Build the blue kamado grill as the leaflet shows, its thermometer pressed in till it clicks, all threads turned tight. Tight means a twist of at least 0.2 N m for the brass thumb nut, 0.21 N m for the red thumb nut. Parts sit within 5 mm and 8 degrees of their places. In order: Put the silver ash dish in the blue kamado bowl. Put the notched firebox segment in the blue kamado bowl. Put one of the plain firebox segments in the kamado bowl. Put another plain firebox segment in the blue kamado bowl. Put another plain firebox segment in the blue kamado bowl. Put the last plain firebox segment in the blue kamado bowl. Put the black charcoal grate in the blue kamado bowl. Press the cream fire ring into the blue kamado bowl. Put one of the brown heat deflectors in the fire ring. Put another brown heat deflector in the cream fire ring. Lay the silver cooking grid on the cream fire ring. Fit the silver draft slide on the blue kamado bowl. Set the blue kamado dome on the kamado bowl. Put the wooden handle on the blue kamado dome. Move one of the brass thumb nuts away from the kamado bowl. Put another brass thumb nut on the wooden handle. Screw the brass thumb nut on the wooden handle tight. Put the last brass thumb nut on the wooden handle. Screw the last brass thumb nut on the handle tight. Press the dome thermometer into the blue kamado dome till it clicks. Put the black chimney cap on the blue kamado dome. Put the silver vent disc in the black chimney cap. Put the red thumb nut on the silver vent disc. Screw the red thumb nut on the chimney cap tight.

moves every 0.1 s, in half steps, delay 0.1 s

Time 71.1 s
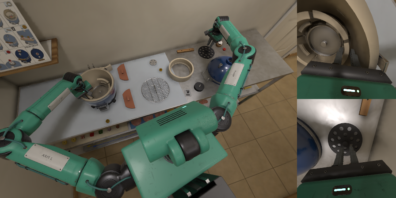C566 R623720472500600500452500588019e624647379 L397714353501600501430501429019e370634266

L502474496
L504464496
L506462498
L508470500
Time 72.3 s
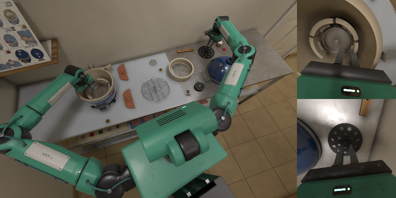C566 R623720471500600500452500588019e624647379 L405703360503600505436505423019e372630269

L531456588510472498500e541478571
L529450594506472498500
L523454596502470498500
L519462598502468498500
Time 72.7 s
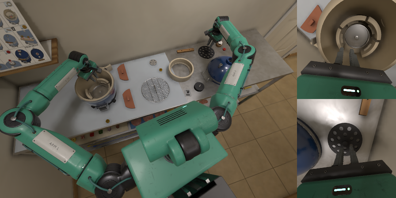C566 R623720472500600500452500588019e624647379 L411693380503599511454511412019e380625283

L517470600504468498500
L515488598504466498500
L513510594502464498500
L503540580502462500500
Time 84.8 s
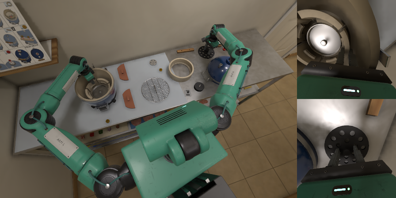C566 R622734470500600500452500588042e624652380 L398713383499600503432498573013e380645290

hold
R500496498500500500460 L500498498500500500510
R500496498500500500460 L500498498500500500506
R498498496502500500466
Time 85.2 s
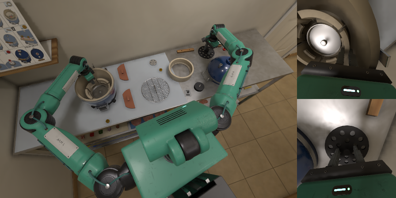C566 R622733470500600500452500588042e624652380 L398713383499600503432498573013e380645290

hold
R498496496500500500500
R496486494 L498486496
R488472490 L500468496
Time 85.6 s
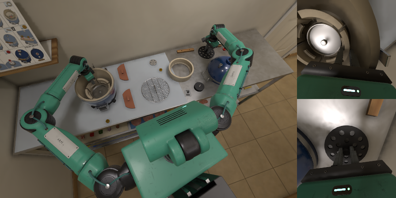C566 R622733470500600500452500588021e625652379 L398713383499600503432498574019e380645290

R466448478 L502442488
R438428465 L504422478
R419420457 L506408466
R417424455 L507402456
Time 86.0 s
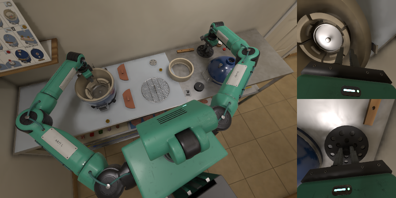C566 R615725466500600500452500588021e630647376 L398703381499600502432498574019e379640287

R417428457e508470490 L497410446
R417428457e502470494 L483422436498500500500
R415426457e496476500 L465444432
R415426457e492476502 L451464433
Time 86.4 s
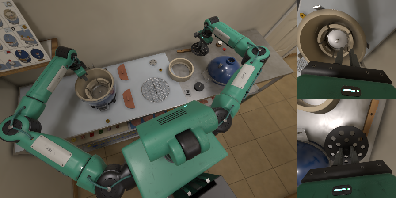C566 R597711457500600500452500588021e634641372 L398684370499600502432498574019e375632277

R415428457e486474506 L439480431498500498500
R415428457e482472508 L431490427
R415430455e478472510 L427496425
R413432455e474470512 L425496425
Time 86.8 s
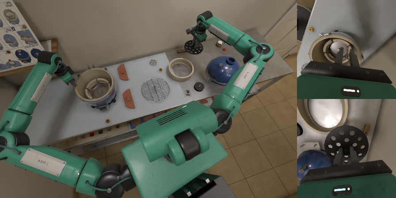C566 R582698450500600500452500588021e633636371 L388679358500600502432499574019e369631262

R413440455e470470514 L423496421
R411446455e464472518 L423494415498500500500
R409456453e460470519 L425490407
R407464451e454470521 L429486405
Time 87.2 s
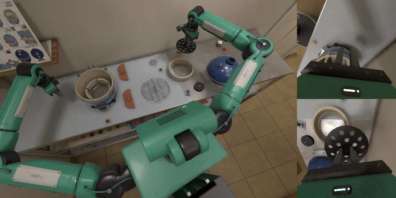C566 R561685440500600500452500588021e628630374 L369678340500600501432499574019e365634245

R405472449e452472521 L447488421
R403478449e446474523 L467492448
R403488451e440474525 L486494476
R401494451e434476525 L496498492
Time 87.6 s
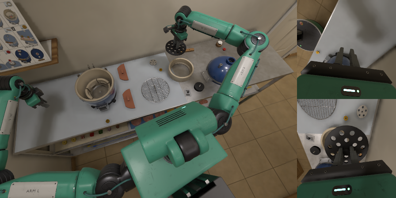C566 R541679429500600500452500588021e619624378 L357676324500600501432499574019e364636231

R399496449e430476523 L500498498
R401496447e428478521
R401494447e422480521
R401494447e416480519
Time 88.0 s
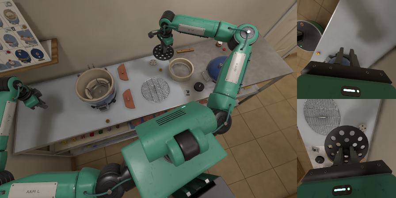C566 R519679419500600500452500588021e605619382 L356676323500600500432500574019e364636230

R399494449e412482515
R401494449e408484513
R401494449e406486509
R401494449e404486505
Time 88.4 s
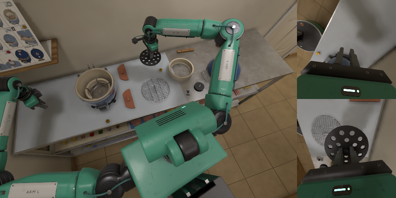C566 R497679408500600500452500588021e587615385 L356676323500600500432500574019e364636230

R401496449e402490501
R403496449e402494497
R403496449e400496491
R403494449
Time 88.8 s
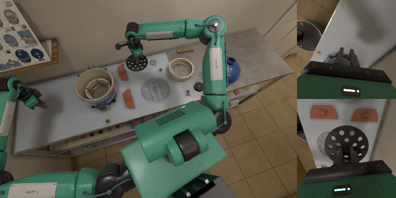C566 R475679398500600500452500588021e567612386 L356676323500600501432500574019e364636230

R401494449
R403494449
R403494449
R403494449
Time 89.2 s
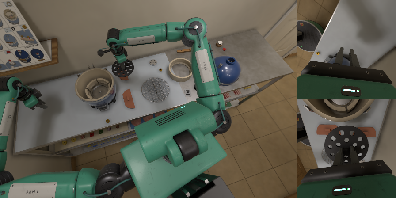C566 R453679387500600500452500588021e546612382 L356676323500600501432500574019e364636230

R403496449
R405496451
R411498455
R419502457
